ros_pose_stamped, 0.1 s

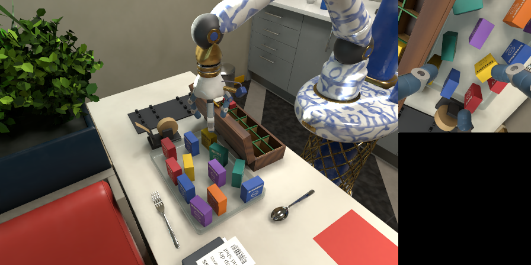R 578 -56 231, -2 0 -100, 100 -2 -2, 68, tips 0 -42 147, 36 21 146, -36 21 147. Base. Camera 884 426 674, -36 -66 -66, -86 51 -4
pose: {position: {x: 0.5780, y: -0.0557, z: 0.2306}, orientation: {x: -0.716, y: -0.698, z: 0.008, w: 0.008}}
gripper: {position: 0.0682}
thumb: {thumb_x: 0.0000, thumb_y: -0.0423, thumb_z: 0.1471}
index: {index_x: 0.0363, index_y: 0.0212, index_z: 0.1464}
middle: {middle_x: -0.0365, middle_y: 0.0208, middle_z: 0.1466}
base: {forward: 0.0000, left: 0.0000, turn_left: 0.000}

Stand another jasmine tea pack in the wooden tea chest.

pose: {position: {x: 0.6098, y: -0.0213, z: 0.2127}, orientation: {x: -0.713, y: -0.701, z: 0.001, w: 0.006}}
gripper: {position: 0.0686}
index: {index_x: 0.0362, index_y: 0.0209, index_z: 0.1461}
middle: {middle_x: -0.0364, middle_y: 0.0209, middle_z: 0.1467}
base: {forward: 0.0000, left: 0.0001, turn_left: 0.000}
